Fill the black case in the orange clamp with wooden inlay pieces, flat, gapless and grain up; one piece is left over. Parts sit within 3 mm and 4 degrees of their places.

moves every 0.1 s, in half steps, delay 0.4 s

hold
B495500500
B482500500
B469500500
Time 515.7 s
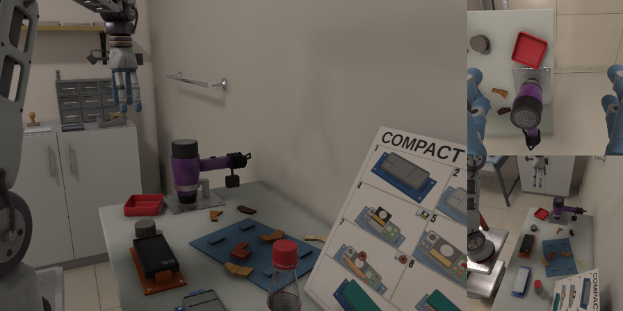C516 R425534508500600501459499591126t518426647i518574647m482574647r482426647e411465414

B463500500
B470500500
B485500500
hold
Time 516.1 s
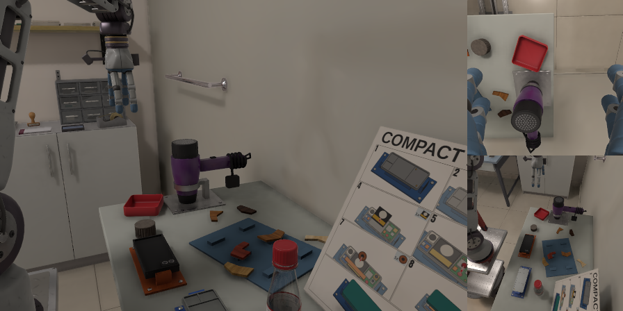C516 R421534506500600501459499591126t518426647i518574647m482574647r482426647e408465413

hold
hold
hold
hold
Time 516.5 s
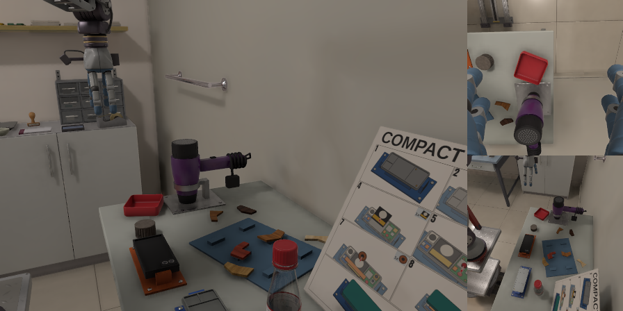C516 R411534501500600501459499591126t518426647i518574647m482574647r482426647e397465408

R511506491t500501500i500499500m500499500r500501500
R526514481t500505500i500495500m500495500r500505500
R550526464500504500500t500508500i500492500m500492500r500508500
R570538449501508498500t500510500i500490500m500490500r500510500
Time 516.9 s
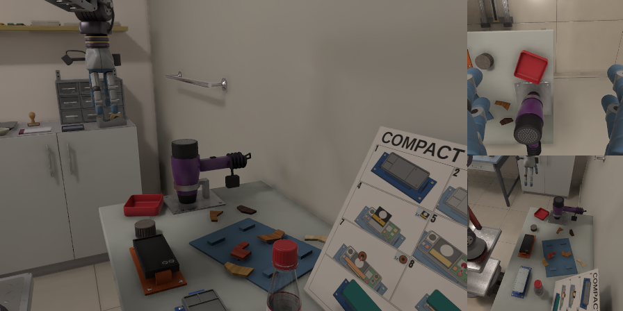C516 R412534502500600501459499591126t518426647i518574647m482574647r482426647e398465408

R584544437502516497500t500510500i500490500m500490500r500510500
R589548431501524496500t500508500i500490500m500490500r500510500
R593550428499532494500t500506500i500490500m500490500r500510500
R593550428500534493500t500505500i500489500m500489500r500511500
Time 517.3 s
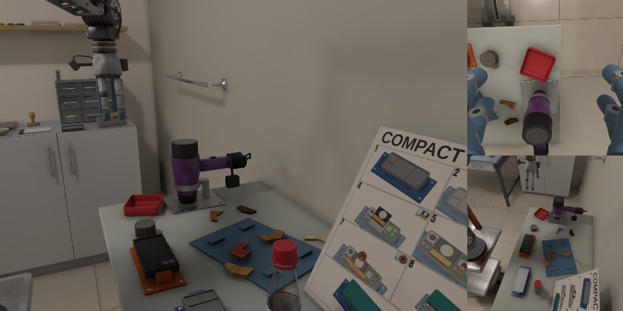C516 R420539496500600501461499592118t518433647i518567647m482567647r482433647e399464405

R591550427500534493500t500506500i500489500m500489500r500511500
R591550427500536493500t500507500i500489500m500489500r500511500
R591550430499536492500t500508500i500489500m500489500r500511500
R590548429499534492500t500508500i500489500m500489500r500511500
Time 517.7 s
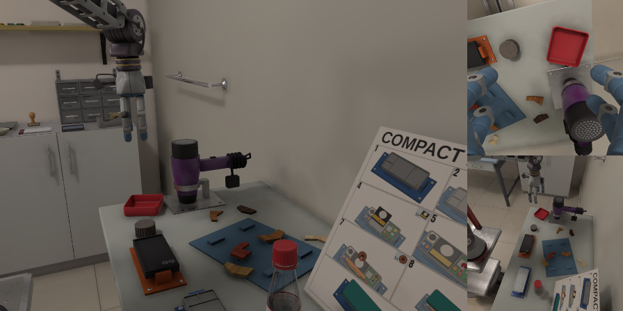C516 R439549481504600501480499598094t518444647i518554647m482554647r482446647e403461397

R590550429497534493500t500508500i500489500m500489500r500511500
R590550429497536493500t500508500i500495500m500495500r500505500
R589550431497534493500t500508500i500496500m500496500r500504500
R589548431497534493500
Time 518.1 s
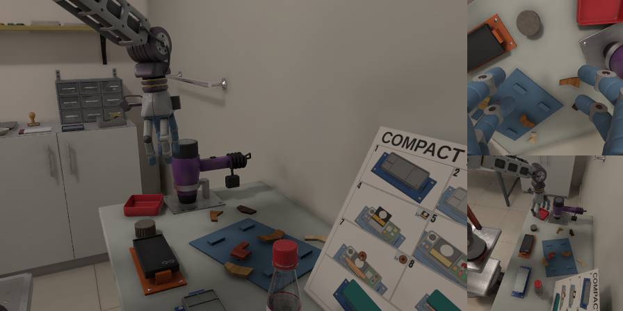C516 R460560466509600500506499600072t518452647i518541647m482541647r482459647e408461393

R589550431497534493500t500505500
R587550432497534493500t500501499i500498499m500498499r500502499
R584554434496530492500t500505499i500492498m500492498r500508498
R576560441496524495500t500502500i500500499m500500499r500500499
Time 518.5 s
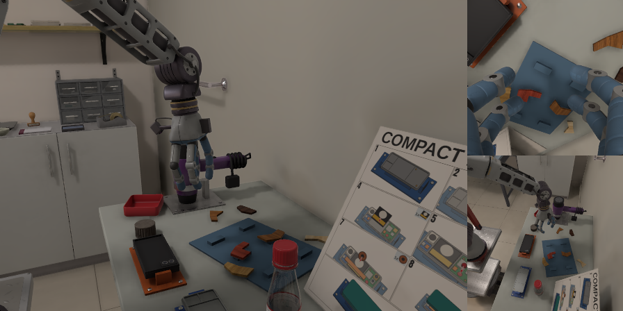C516 R480571450512599496532500595055t518463647i518533647m482533647r482467647e416462392

R556562456498516496500t500502500i500498500m500498500r500502500
R536562474i500504501m500504501r500496501
R515548489
R505530496500500500500
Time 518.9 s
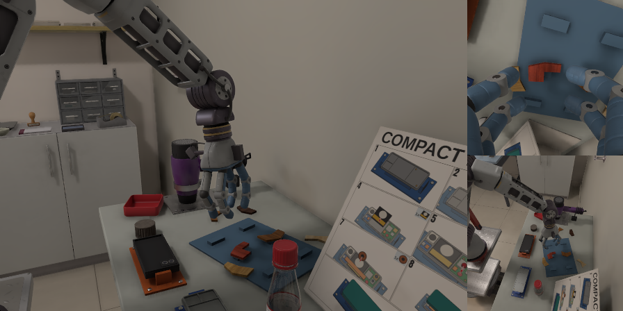C516 R499583436515598491554500584045t518467646i518528646m482528646r482472646e427466394

R500512500i500501500m500501500r500499500
R500504500
hold
hold
